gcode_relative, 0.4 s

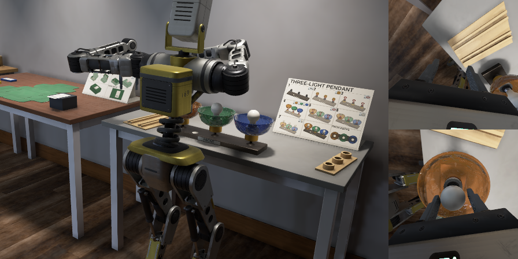R 332 187 164, 0 0 -100, 95 32 0, 64. L 250 469 197, 0 0 -100, 60 -80 0, 66. Base. Camera -1179 -831 599, 81 51 -30, 55 -84 5

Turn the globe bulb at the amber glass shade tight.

T1 G91 G1 X-0.6 Y-0.6 Z-0.1 A0.0 B0.0 C24.7 S64.5
